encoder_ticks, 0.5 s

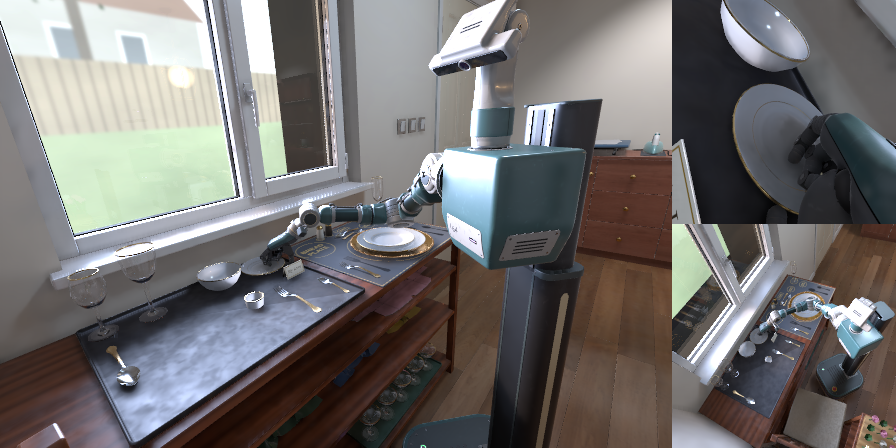R joints 1 57 3 94 51 -52 9, 534 -460 765, 13 -1 -99, 99 -10 13, 27, tips 16 18 107, 16 76 108, 6 43 74, -10 40 66, -22 39 60. Torso joints 605. Base. Camera 434 586 1245, -11 -95 -31, -99 13 -7
2062,2700,2086,3121,2626,1451,2153,27,16,18,107,16,76,108,6,43,74,-10,40,66,-22,39,60,605,0,0,2048

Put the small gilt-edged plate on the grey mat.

2082,2696,2073,3109,2624,1448,2148,22,17,18,107,17,66,108,6,44,74,-10,40,66,-21,39,59,605,0,0,2048
